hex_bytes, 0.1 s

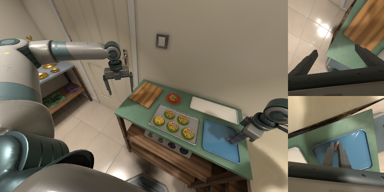R 476 551 215, 0 100 0, -82 0 -57, 14. L -148 456 490, 0 100 0, 98 0 19, 128. Base. Camera 578, 0 71 70, 100 0 0

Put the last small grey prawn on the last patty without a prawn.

74788C794800800800E5F7FB8027FD800800800009800800800
